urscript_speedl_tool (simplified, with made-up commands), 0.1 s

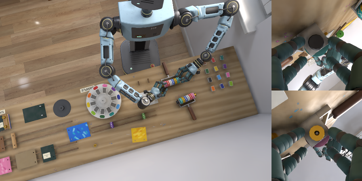R 204 1119 169, 68 47 56, -23 -60 77, 34, tips 19 -25 131, 19 25 131, -19 25 131, -19 -24 131. L 323 1118 229, -68 47 -56, 22 -60 -77, 34, tips 19 25 131, 19 -25 131, -19 -24 131, -19 24 131. Base. Camera 1164, 0 99 12, 100 0 0

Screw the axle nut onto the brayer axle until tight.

right: speedl(in_tool([0.001, 0.019, -0.010, 0.67, -0.06, -0.97]), a=5)
right: rq_move(178)
right: set_thumb([0.000, 0.000, 0.000])
right: set_index([0.000, 0.000, 0.000])
right: set_middle([0.000, 0.000, 0.000])
right: set_ring([0.000, 0.000, 0.000])
left: speedl(in_tool([0.008, 0.027, -0.008, 0.74, -0.01, -0.98]), a=5)
left: rq_move(178)
left: set_thumb([0.000, 0.000, 0.000])
left: set_index([0.000, 0.000, 0.000])
left: set_middle([0.000, 0.000, 0.000])
left: set_ring([0.000, 0.000, 0.000])
set_base([0.000, 0.000, 0.00])
